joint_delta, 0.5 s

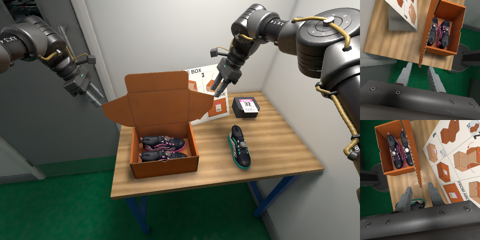R joints 106 20 -125 45 -64 51 -144, 691 -261 288, 1 39 -92, 100 -3 0, 40. L joints 107 12 -136 43 -50 60 -133, 709 208 288, -1 -39 -92, -100 3 0, 40. Torso joints 795. Base. Camera 131 -14 695, 71 -12 -70, -17 -99 0

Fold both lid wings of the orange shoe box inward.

R431499549525546421538500 L435490538509531427524500 B500500500
